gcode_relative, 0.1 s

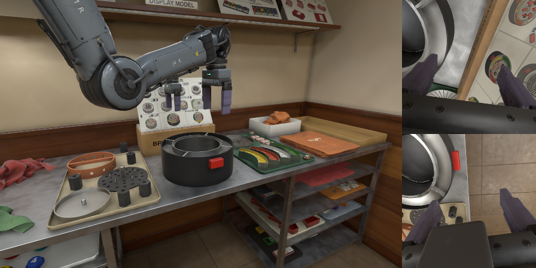R 494 -81 324, 0 0 -100, 0 -100 0, 94. L 528 343 261, 0 0 -100, 0 100 0, 94. Base. Camera 98 -635 448, 50 81 -30, 85 -52 -1

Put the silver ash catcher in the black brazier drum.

M100 (base) 10.4 -24.3 2.8
